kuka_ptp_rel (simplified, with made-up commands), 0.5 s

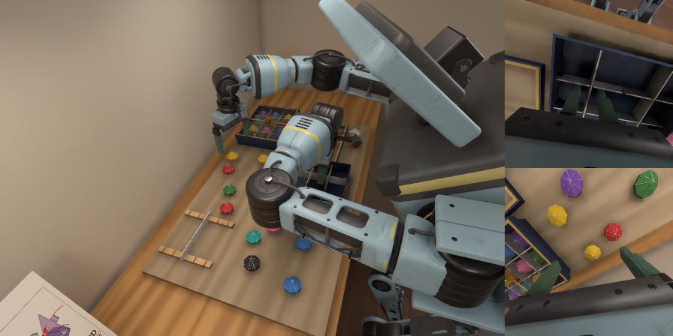R joints 130 13 -96 52 -80 92 -122, 659 -129 95, 0 0 -100, 33 94 0, 110. L joints 119 -4 -87 100 89 -93 105, 357 -107 36, -1 0 -100, -2 100 0, 30. Torso joints 347. Base. Camera 231 609 693, 34 -68 -65, -92 -38 -9

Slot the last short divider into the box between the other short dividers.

R: PTP_REL {A1 -0.01, A2 -0.05, A3 0.00, A4 -0.07, A5 0.00, A6 0.01, A7 -0.02}
L: PTP_REL {A1 3.47, A2 0.23, A3 4.37, A4 -0.24, A5 3.68, A6 -3.69, A7 -0.64}
